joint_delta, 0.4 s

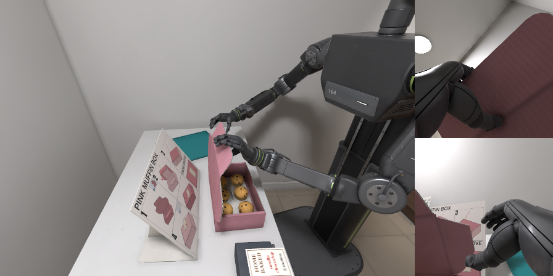R joints -16 51 -11 107 53 8 42, 488 -271 219, 57 69 -44, 81 -37 46, 58, tips 13 4 104, 18 75 105, 3 75 105, -10 75 102, -23 76 91. L joints 23 11 -57 84 -105 -52 118, 570 -25 290, 98 -16 -13, -13 2 -99, 56, tips 13 -6 105, 18 -76 105, 3 -74 105, -10 -70 102, -23 -87 86. Torso joints 815. Base. Camera 722 468 661, -19 -82 -54, -97 25 -4

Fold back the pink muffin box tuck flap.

R509389541478544487519499t500500500i500500500m500500500r500500500l500501500 L511481437357384361648502t500502500i500502500m500499500r500495500l499511505 B500500500
